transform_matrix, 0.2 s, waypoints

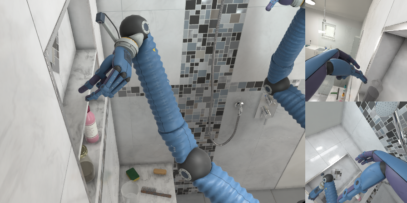R 600 -125 1903, 30 95 -7, 94 -29 18, 116, tips 15 -27 139, 23 111 142, 6 111 142, -11 112 137. L 726 476 1810, 21 86 -47, 93 -32 -18, 20, tips 16 -15 144, 15 -64 142, 6 -36 80, -9 -31 71. Camera 244 771 2263, 50 -56 -67, -75 -66 -1
right matrix: -0.154 0.941 0.301 0.600 0.116 -0.286 0.951 -0.125 0.981 0.181 -0.065 1.903; gripper: 0.116; thumb: 0.015 -0.027 0.139; index: 0.023 0.111 0.142; middle: 0.006 0.111 0.142; ring: -0.011 0.112 0.137
left matrix: 0.306 0.929 0.209 0.726 0.397 -0.325 0.859 0.476 0.865 -0.180 -0.468 1.810; gripper: 0.020; thumb: 0.016 -0.015 0.144; index: 0.015 -0.064 0.142; middle: 0.006 -0.036 0.080; ring: -0.009 -0.031 0.071

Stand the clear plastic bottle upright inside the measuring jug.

right matrix: -0.155 0.941 0.302 0.600 0.117 -0.286 0.951 -0.125 0.981 0.182 -0.066 1.903
left matrix: 0.307 0.928 0.211 0.733 0.396 -0.327 0.858 0.485 0.865 -0.180 -0.468 1.805; gripper: 0.017; thumb: 0.015 -0.018 0.144; index: 0.015 -0.064 0.143; middle: 0.007 -0.035 0.080
